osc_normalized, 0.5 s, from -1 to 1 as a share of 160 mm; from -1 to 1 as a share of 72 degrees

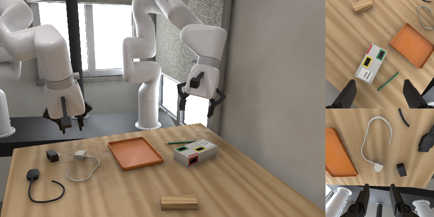R 461 32 131, -31 8 -95, 9 -99 -11, 43. L 449 435 154, 23 -27 -93, -59 -80 9, 89. Camera 1292 151 463, -93 19 -33, 19 98 3

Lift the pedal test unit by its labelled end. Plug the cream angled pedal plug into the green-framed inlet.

[0.033, 0.044, -0.338, -0.064, 0.113, -0.224, 0.03, 0.111, 0.172, -0.383, 0.009, -0.063, -0.309, -1.00]
